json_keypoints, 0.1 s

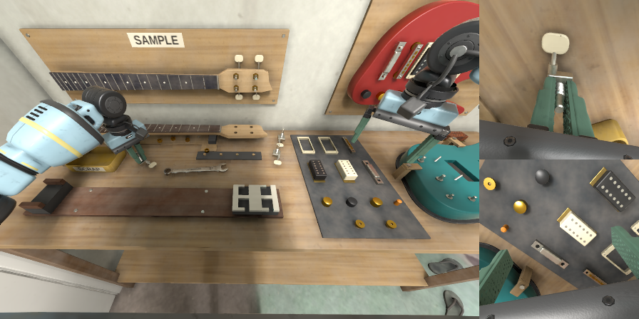R 510 -347 1019, 0 0 -100, 60 80 0, 110. L 606 348 876, 1 0 -100, -79 61 -1, 10. Base. Camera 200 0 1294, 69 0 -72, 1 -100 0
{"right": {"points": [510.3, -347.0, 1138.5, 470.7, -398.8, 1018.6, 548.7, -294.8, 1018.5]}, "left": {"points": [605.0, 348.3, 996.0, 593.8, 357.4, 875.9, 617.8, 339.0, 876.1]}, "base": [0.0, 0.0, 0.000]}

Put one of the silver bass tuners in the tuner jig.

{"right": {"points": [510.7, -346.8, 1138.6, 471.1, -398.6, 1018.7, 549.1, -294.6, 1018.5]}, "left": {"points": [604.8, 348.1, 1009.0, 597.8, 354.2, 889.0, 613.7, 342.1, 889.1]}, "base": [0.1, 0.2, 0.000]}
